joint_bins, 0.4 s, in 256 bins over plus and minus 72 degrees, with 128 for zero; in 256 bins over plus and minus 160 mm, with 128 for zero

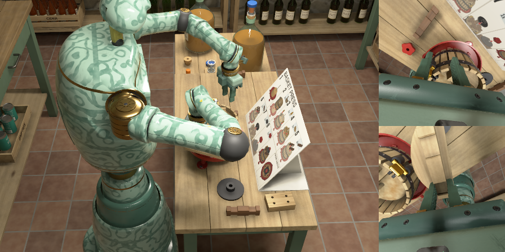R joints 96 35 -107 137 -131 93 108, 289 -115 202, 0 1 -100, -52 -85 -1, 22. L joints 79 31 -83 100 111 -110 -56, 463 124 193, 0 0 -100, 36 -93 0, 38. Torso joints 363. Base. Camera 69 -1198 1366, 12 70 -70, 98 -18 -1

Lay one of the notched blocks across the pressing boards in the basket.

140 117 129 128 142 124 75 0 104 141 134 126 103 143 67 99 128 128 128 128
